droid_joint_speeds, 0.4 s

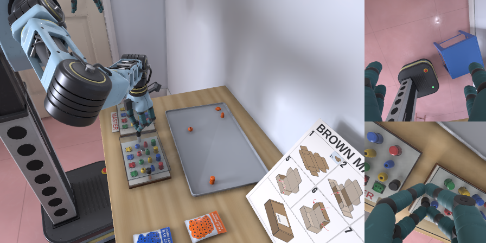R joints 30 85 -63 141 60 -73 128, 276 -272 81, 0 0 -100, 36 -93 0, 0, tips 19 -6 132, 19 6 132, -19 8 131, -19 -4 131. L joints 109 117 -98 125 -92 103 -14, 276 478 247, 0 0 -100, 93 -38 0, 112, tips 19 66 131, 19 -66 131, -19 -66 131, -19 66 131. Torso joints 729. Base. Camera 99 -921 660, 34 68 -65, 90 -45 1

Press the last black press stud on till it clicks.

[-0.06, -0.06, -0.05, -0.08, -0.10, 0.06, 0.00, 1.00, 0.000, 0.000, 0.000, 0.000, 0.003, 0.000, 0.000, 0.000, 0.000, 0.000, 0.000, 0.000, 0.00, 0.00, 0.00, 0.00, 0.00, 0.00, 0.01, 0.00, 0.000, 0.000, 0.000, 0.000, 0.000, 0.000, 0.000, 0.000, 0.000, 0.000, 0.000, 0.000, 0.000, 0.000, 0.000, 0.000]
